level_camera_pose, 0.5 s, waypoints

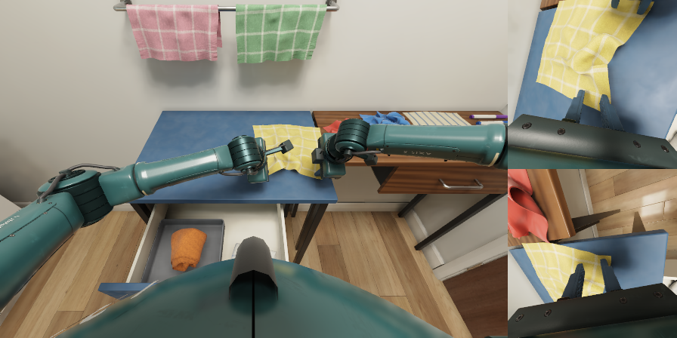R 194 466 427, -4 90 43, 0 43 -90, 30. L 32 465 435, 25 78 58, 9 57 -81, 29. Base. Head 0 48. Camera 667, 0 74 67, 100 0 0
R548617357496590543500543410030 L508616359525578558509557419029 B500500500 E500500

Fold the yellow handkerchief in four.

R549615357496594534500534406030 L508616358519587545505545411030
